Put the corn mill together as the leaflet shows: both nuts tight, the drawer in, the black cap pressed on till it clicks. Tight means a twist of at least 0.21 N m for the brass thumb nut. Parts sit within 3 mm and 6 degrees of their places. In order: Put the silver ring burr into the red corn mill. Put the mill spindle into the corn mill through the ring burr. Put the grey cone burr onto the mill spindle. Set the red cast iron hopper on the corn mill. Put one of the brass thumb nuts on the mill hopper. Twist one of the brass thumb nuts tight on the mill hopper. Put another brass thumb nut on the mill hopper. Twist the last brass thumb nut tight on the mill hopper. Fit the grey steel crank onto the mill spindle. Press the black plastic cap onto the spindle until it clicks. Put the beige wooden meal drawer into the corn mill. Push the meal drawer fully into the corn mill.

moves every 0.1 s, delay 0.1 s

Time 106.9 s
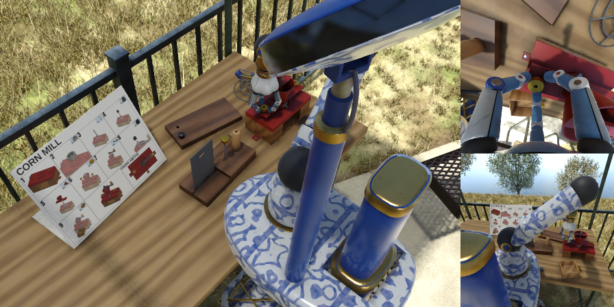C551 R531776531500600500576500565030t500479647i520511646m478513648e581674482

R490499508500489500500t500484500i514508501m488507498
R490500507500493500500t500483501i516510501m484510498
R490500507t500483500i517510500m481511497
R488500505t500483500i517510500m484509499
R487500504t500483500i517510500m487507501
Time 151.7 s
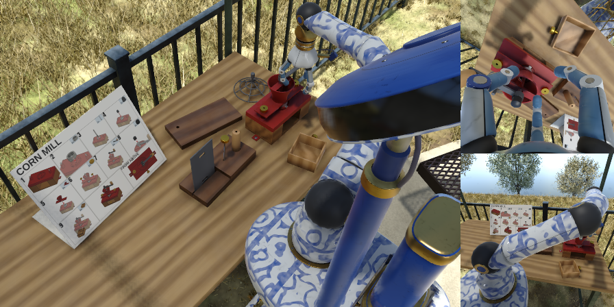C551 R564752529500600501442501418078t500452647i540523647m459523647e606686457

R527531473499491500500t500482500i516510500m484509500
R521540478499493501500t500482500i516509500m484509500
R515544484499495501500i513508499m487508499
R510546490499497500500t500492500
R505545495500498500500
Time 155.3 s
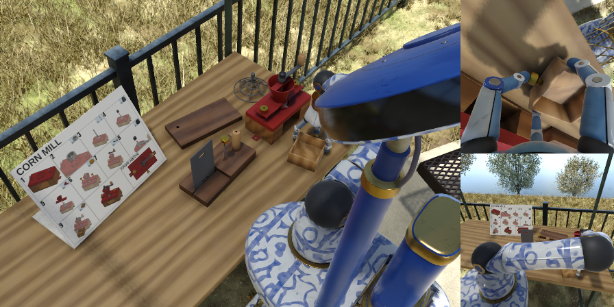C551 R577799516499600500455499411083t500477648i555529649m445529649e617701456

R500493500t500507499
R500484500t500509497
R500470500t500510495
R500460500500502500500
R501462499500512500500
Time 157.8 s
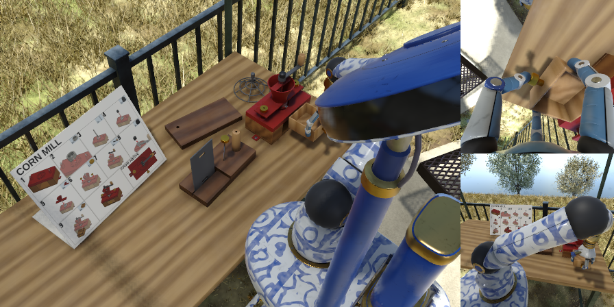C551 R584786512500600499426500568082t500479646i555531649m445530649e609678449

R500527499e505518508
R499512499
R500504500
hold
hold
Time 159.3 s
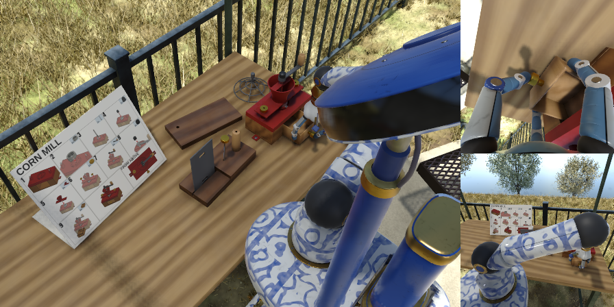C551 R573797522495600502425495566082t500479646i555531649m445530649e606691460

R483500515
R486500513
R492500507
hold
hold
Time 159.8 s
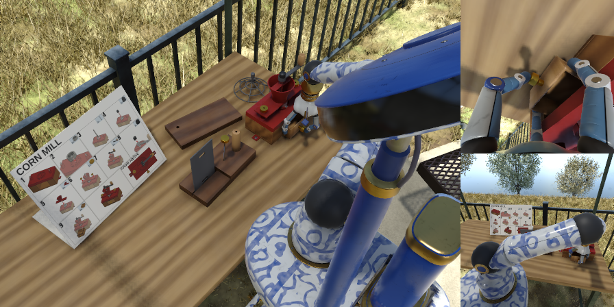C551 R567797528495600502425495566082t500479646i555531649m445530649e602694465

hold
Rt500500501i489496501m511496501
R501500499t500499500i500500501m500500501
Ri501501500m499501500
R502500498t500499499i501501500m499501500
R506500494499500499500t500498500i501501500m499501500
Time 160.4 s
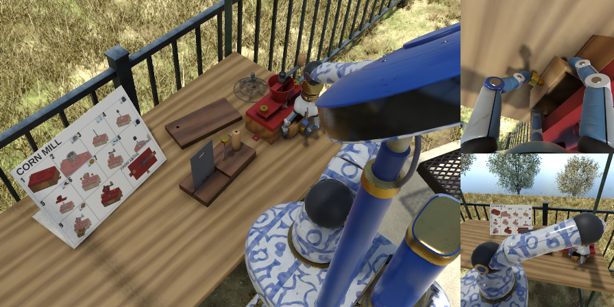C551 R567797527495600502425495566086t500478647i557532649m443531649e603694464

R511499489499500498500t500497500i502501500m498501500
R515499482499500497500t500488500i509506500m491506500
R514499477498500497500t500477500i510507499m489508499
R509499469t500469500i509506498m490507498
R501500463499500499500t500465500i505503498m495504499
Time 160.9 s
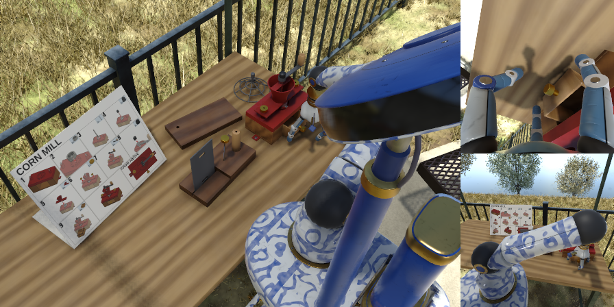C551 R574797516499600500425499567118t500455647i568539649m432538648e606688459

R493500464t500473500i503502498m498502499
R486500471
R482500487t500491499i501501499m500501499
R481499503
R482500512
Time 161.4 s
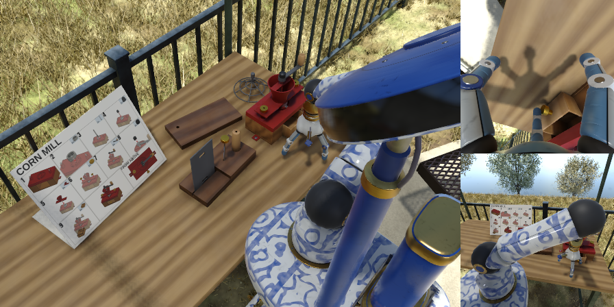C551 R568797505500600500425500567141t500426647i571540647m430540647e605682456

R483500514m499501500
R487500511
R491500508m499501500
R493500506e492500505
R495500505m500501500e494499503
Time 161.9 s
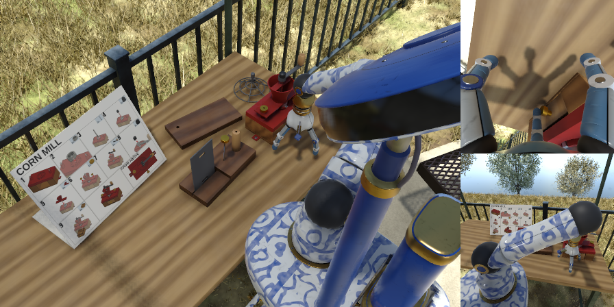C551 R561797511500600499426500567142t500424646i571541647m429539647e600685461

R496499503
Rm499505499
R499500501m499507498
hold
Rm499508497
Ri499500500m498509497
Ri498499500m498510497
Ri497498500m498511497
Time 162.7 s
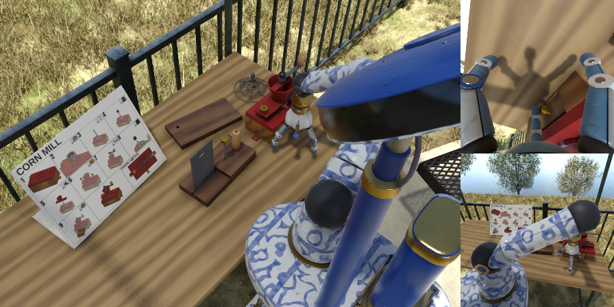C551 R560797512500600499426500567141t500424646i570540647m430537647e599685462

R501499498i496498500m498511497
R507498493m498512497
R513491488
R515474487m498506498
R512458489m500496501
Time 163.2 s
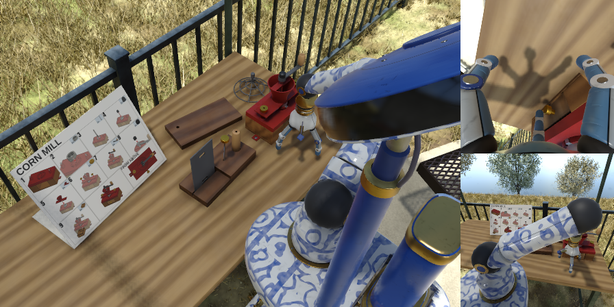C551 R564792508500600500426500567142t500424646i566538647m428549644e602680456

R507450494500500500500m501493502
R503452497m501493502
R501462499
R501476499
R501489500
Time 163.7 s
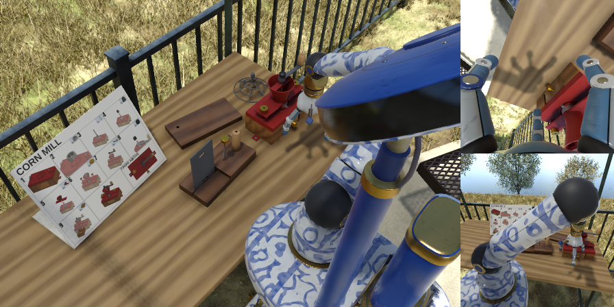C551 R566771506500600501425500567140t500424646i566538647m428542646e603668445

hold
Rm501499500
Rm502499500
Rm503498500
Rm503498500
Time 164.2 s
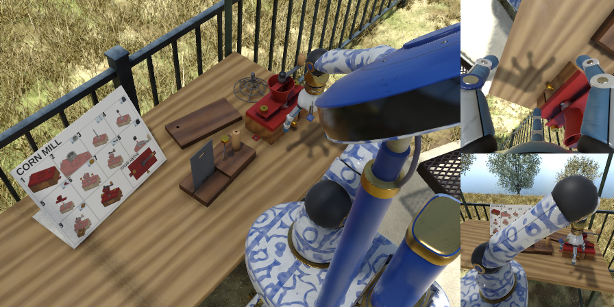C551 R567770506500600500425500567138t500424646i566538647m431540646e603668445

Rm503498500
Rm502499500
hold
hold
hold
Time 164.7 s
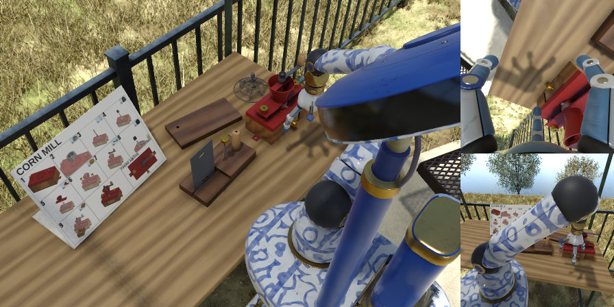C551 R567770506500600500425500567136t500424646i566538647m434538647e603668445

done
